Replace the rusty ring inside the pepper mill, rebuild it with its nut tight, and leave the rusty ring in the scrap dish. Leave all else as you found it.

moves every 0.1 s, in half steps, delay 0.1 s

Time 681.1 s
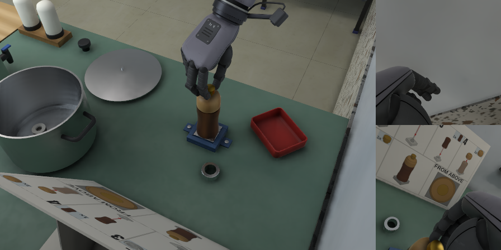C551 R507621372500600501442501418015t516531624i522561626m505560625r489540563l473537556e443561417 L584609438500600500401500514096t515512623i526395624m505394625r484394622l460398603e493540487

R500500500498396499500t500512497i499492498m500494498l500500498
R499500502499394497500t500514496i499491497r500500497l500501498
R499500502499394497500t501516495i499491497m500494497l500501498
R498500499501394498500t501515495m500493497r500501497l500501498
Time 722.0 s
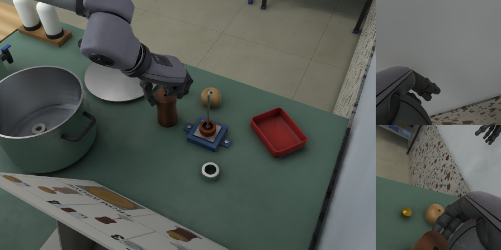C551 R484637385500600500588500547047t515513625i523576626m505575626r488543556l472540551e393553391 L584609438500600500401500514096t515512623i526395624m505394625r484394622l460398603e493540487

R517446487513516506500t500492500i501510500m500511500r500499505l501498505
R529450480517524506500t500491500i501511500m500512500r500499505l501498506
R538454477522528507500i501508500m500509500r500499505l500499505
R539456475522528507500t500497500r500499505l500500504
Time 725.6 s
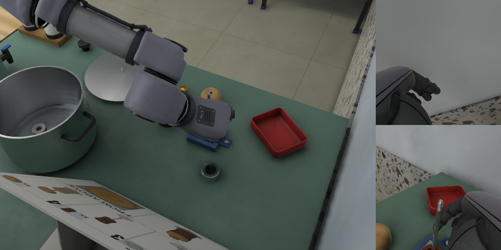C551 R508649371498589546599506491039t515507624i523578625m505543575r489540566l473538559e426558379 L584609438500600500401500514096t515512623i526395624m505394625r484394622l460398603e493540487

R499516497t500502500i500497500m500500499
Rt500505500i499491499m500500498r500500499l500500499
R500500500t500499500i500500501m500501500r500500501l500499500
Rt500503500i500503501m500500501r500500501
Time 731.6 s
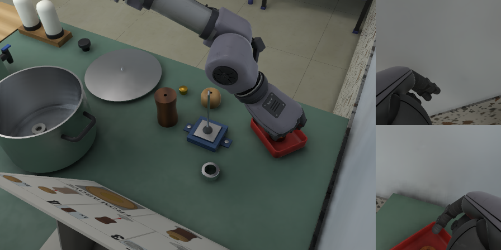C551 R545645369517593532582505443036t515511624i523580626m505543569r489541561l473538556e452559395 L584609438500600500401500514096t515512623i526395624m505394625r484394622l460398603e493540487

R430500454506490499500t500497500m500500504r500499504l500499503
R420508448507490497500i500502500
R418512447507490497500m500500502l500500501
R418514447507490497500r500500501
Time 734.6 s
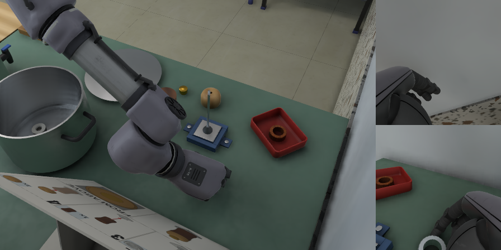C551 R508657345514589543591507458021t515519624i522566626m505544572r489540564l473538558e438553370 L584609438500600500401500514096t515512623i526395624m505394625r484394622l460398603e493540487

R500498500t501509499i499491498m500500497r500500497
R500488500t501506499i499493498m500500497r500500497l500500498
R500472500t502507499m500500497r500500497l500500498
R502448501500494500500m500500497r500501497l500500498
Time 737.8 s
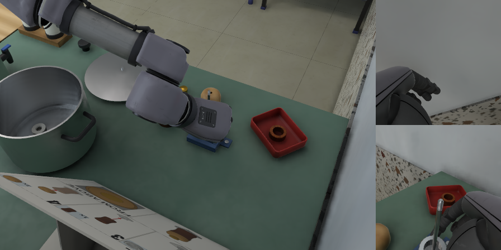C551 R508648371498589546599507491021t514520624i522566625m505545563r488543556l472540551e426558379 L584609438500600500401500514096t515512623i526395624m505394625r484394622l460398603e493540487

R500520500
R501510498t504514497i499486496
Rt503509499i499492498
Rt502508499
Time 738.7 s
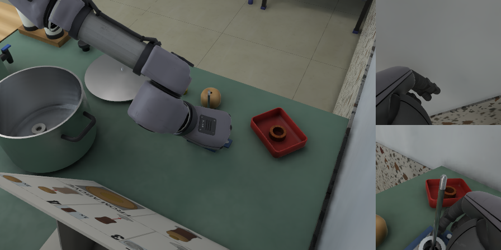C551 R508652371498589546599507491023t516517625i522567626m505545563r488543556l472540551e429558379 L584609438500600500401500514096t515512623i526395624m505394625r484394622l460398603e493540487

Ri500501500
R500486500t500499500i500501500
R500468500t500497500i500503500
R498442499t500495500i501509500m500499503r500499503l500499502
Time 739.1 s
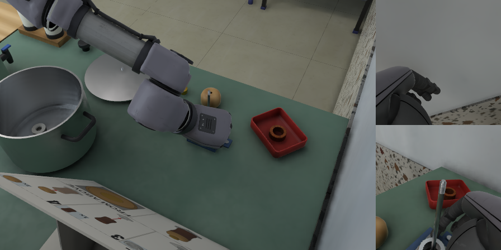C551 R508649371498589545599507491026t516516625i522569626m505545563r488543556l472540551e426558379 L584609438500600500401500514096t515512623i526395624m505394625r484394622l460398603e493540487

R499422502t499492500i501512500m500500506r500499505l500499504
R499410502t500495500m500500506r500499505l500499504
R500410500t500499500m500500506r500499506l500499505
R500412500t500502500m500499505r500499505
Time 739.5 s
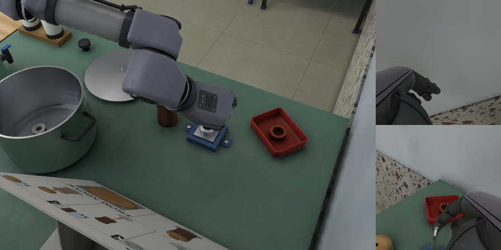C551 R508631371498589545599507491038t515510625i523580626m505544570r489541562l473539556e414555375 L584609438500600500401500514096t515512623i526395624m505394625r484394622l460398603e493540487

R499422502500498500500m500499504r500499504l500499503
R490446508495492497500l500499502
R479472515489484495500
R465498523483476494500
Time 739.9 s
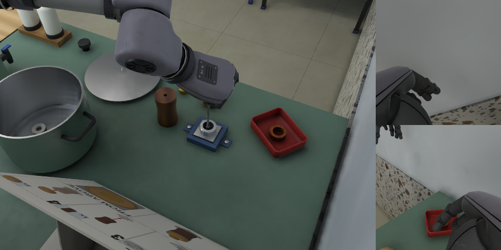C551 R506619372497591540600505496036t515511625i524580626m505543574r489540566l473538559e407551371 L584609438500600500401500514096t515512623i526395624m505394625r484394622l460398603e493540487

R458516526479472492500
R456524529479470492500
R456526529479470492500
R456528529476470492500
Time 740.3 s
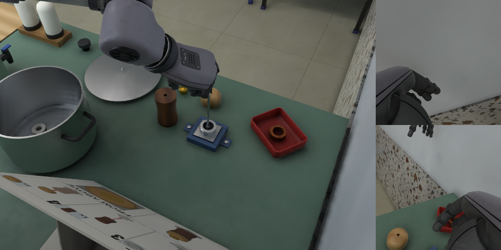C551 R497623378496597525599500517036t515511625i524580626m505543574r489540566l473538559e400552377 L584609438500600500401500514096t515512623i526395624m505394625r484394622l460398603e493540487

R454530528476470492500
R456530529476470492500
R460528527479472492500
R465526523481474493500
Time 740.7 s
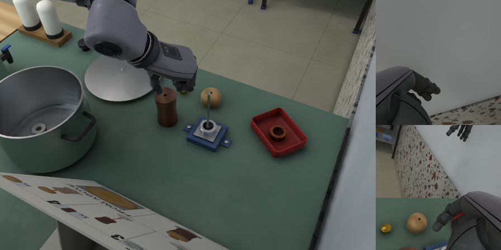C551 R488630383498600507592499538035t515511625i524580626m505543574r489540566l473538559e394552386 L584609438500600500401500514096t515512623i526395624m505394625r484394622l460398603e493540487

R472520515484480495500
R485510509492490497500
R495504504
hold
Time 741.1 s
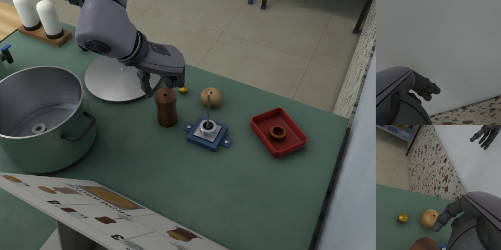C551 R484632385500600500588500547035t515511625i524580626m505543574r489540566l473538559e391552390 L584609438500600500401500514096t515512623i526395624m505394625r484394622l460398603e493540487

hold
hold
Rt500498501i500504501m500500505
Rt500491501i501511501m500502521
Rt500483500i502519500m500524542
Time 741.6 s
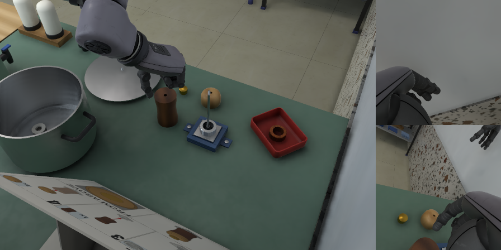C551 R484632385500600500589500546041t515508625i524586627m505543582r489540566l473538559e392552390 L584609438500600500401500514096t515512623i526395624m505394625r484394622l460398603e493540487

Rt500481498i502519498m500555543
Rt500486497m500553526
Ri501505498m500537507
Rm500516500
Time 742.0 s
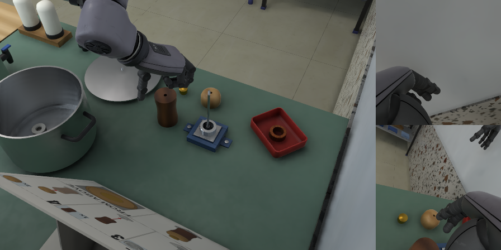C551 R484632385500600500589500546096t515489623i526604625m505599626r489540566l473538559e392552390 L584609438500600500401500514096t515512623i526395624m505394625r484394622l460398603e493540487

hold
Ri500501500
hold
hold
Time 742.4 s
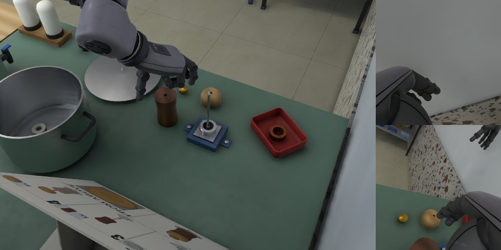C551 R484632385500600500589500546096t515488623i526606624m505606625r489540566l473538559e392552390 L584609438500600500401500514096t515512623i526395624m505394625r484394622l460398603e493540487

hold
R499508502t500508502i500497501m500498500
R499518502t500511502i499494501m500494500
R499530502t500513501i499492501m500491500
R500534500t500512500i499491500m500490500
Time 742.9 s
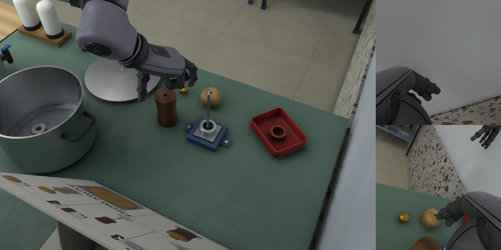C551 R484635385500600500589500546090t515496625i525601626m505602625r489540566l473538559e393553391 L584609438500600500401500514096t515512623i526395624m505394625r484394622l460398603e493540487

R500530500t500510500i499491500m500490500
R500522500t500505500i499490500m500490500
Rt500505500i499490500m500489500
Rt500507500i500499500m500499500
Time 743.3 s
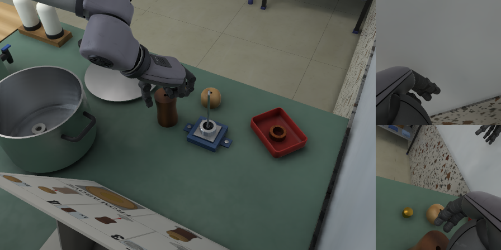C551 R484641385500600500589500546066t515508625i524588626m505589625r489540566l473538559e395554392 L584609438500600500401500514096t515512623i526395624m505394625r484394622l460398603e493540487

R500500500t500500499i500501500m500499500
Rt500501500i500498500m500497500
Rt500502500i500497500m500497500
R500500500500498500500t500501500i500500499m500499500
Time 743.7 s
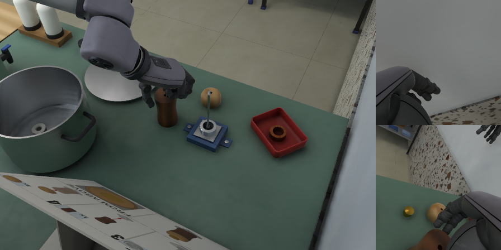C551 R484641385500600500589500546059t515511624i524585626m505584625r489540566l473538559e395554392 L584609438500600500401500514096t515512623i526395624m505394625r484394622l460398603e493540487

Rt500504500i500498500m500497500
Rt500504500i500495500m500495500
Rt500504500m500495500
Rt500504500i500495500m500495500
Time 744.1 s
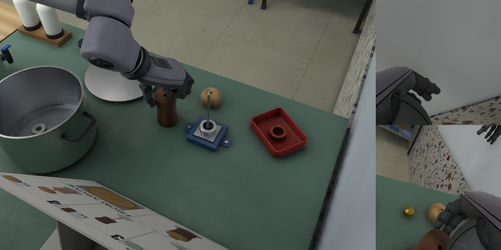C551 R484641385500600500588500547051t515515624i524581625m505580626r489540566l473538559e395554392 L584609438500600500401500514096t515512623i526395624m505394625r484394622l460398603e493540487

Ri500495500m500495500
Rt500503500i500495500m500495500
Rt500499500i500495500m500500499
Rt500504499i500499500m500498499
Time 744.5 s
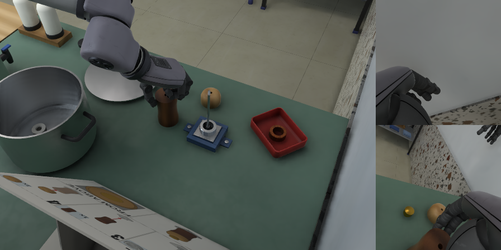C551 R484641385500600500588500547045t515516625i523576625m505576626r489540566l473538559e395554392 L584609438500600500401500514096t515512623i526395624m505394625r484394622l460398603e493540487

Rt501512498i500497499m500495498r500500498l500500498
Rt501518497i500494499m500492498r500500497
R500498500t501517497i499492499m500491498r500500497l500500497
R500486500t501517497i499491499m500490498r500500497
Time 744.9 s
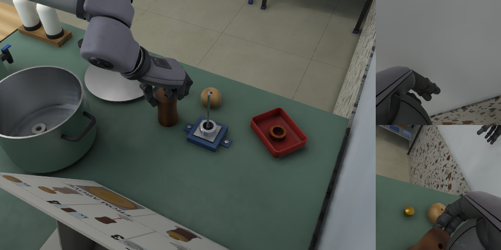C551 R484641385500600500588500547043t515518624i523576625m505576625r489540563l473538557e395554392 L584609438500600500401500514096t515512623i526395624m505394625r484394622l460398603e493540487

R500472500r500500497l500500498
R501446498m500491498r500500497l500500498
R504424498r500501497l500500498
R509410494
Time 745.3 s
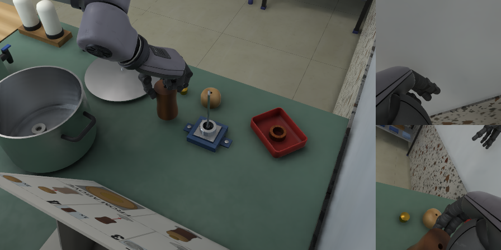C551 R484630385500600500588500547043t515518624i523576625m505575625r489541559l473538554e391552389 L584609438500600500401500514096t515512623i526395624m505394625r484394622l460398603e493540487

R514402492r500501497l500501498
R525404487
R534408483
R549420474r500501499l500501498
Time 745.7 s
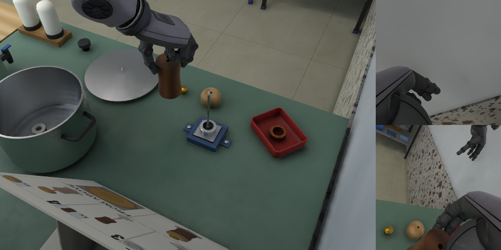C551 R489610383500600500588500547043t515518624i523576625m505575625r488542556l473538553e389547379 L584609438500600500401500514096t515512623i526395624m505394625r484394622l460398603e493540487

R562436468
R573458463
R573482463
R556498471
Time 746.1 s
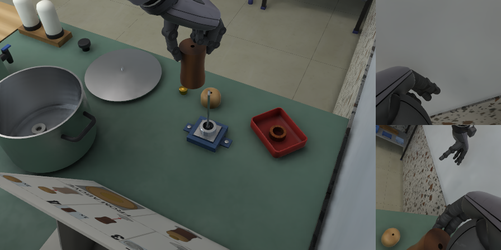C551 R503601375500600500588500547043t515518624i523576625m505575625r488543556l472539551e402549369 L584609438500600500401500514096t515512623i526395624m505394625r484394622l460398603e493540487

R535504482
R514504492
hold
R500500500
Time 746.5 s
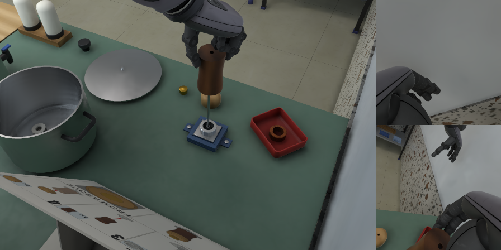C551 R507601373500600500588500547043t515518624i523576625m505575625r488543556l472539551e407550368 L584609438500600500401500514096t515512623i526395624m505394625r484394622l460398603e493540487

hold
R500502500
R498512499
R498524499
R500546500500502500500
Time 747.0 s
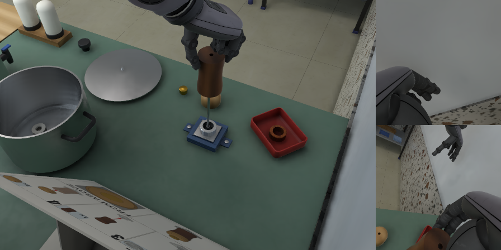C551 R507604373500600500588500547043t515518624i523576625m505575625r488543556l472539551e407551370 L584609438500600500401500514096t515512623i526395624m505394625r484394622l460398603e493540487

R500568500
R499576502
R500572500
R501558498
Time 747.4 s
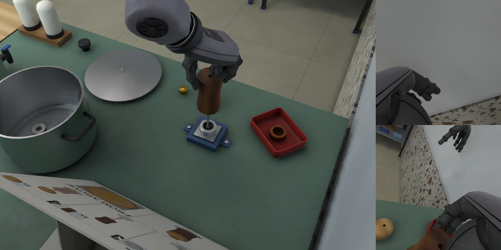C551 R507619373500600500589500546043t515518624i523576625m505575625r488543556l472539551e410555377 L584609438500600500401500514096t515512623i526395624m505394625r484394622l460398603e493540487

R500550500
R500544500498500499500
R500546500
R500542500
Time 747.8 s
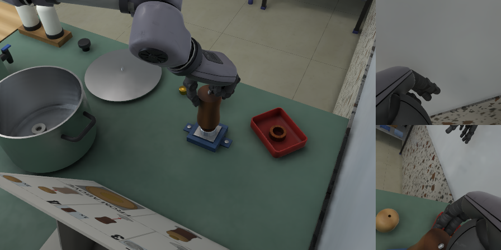C551 R507629372500600500589500547043t515518624i523576625m505575625r488543556l472539551e413557381 L584609438500600500401500514096t515512623i526395624m505394625r484394622l460398603e493540487

R500536500
R500526500
R500518500
R500510500
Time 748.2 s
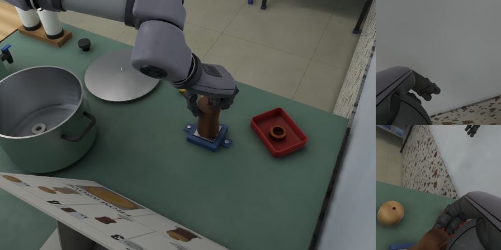C551 R507636373500600500588500547043t515518624i523576625m505575625r488543556l472539551e416558383 L584609438500600500401500514096t515512623i526395624m505394625r484394622l460398603e493540487

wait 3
Rt501509499i500496499m500495499
Rt500501500i500499500m500499500
Rt500499500i500501500m500501500
R500498500
R500488500t500499500i500501500m500501500
